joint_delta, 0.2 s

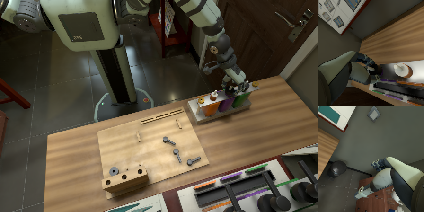R joints 169 36 41 88 78 -27 -37, 476 -329 1238, 1 1 -100, 96 -29 0, 81, tips 13 -10 103, 18 89 104, 3 90 105, -11 90 102. L joints 143 17 -54 110 -15 4 12, 384 577 945, -1 0 -100, -59 -81 1, 30, tips 12 -18 105, 20 -61 106, 5 -61 105, -8 -34 55. Torso joints 697. Base. Camera 813 277 1536, -54 1 -84, 7 100 -3

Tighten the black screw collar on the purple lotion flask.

R503500502504502500502500 L498498506499512498518484t501492498i500504499m500504499r500500498
